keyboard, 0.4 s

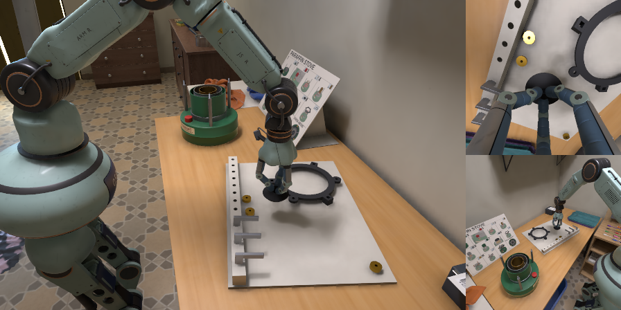R 108 534 695, 1 100 0, 100 -1 1, 8, tips 0 -11 146, 11 6 145, -11 6 146. Base. Camera 644, 0 53 85, 100 1 0

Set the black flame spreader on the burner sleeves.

> a35 r34 w84 q10 x8
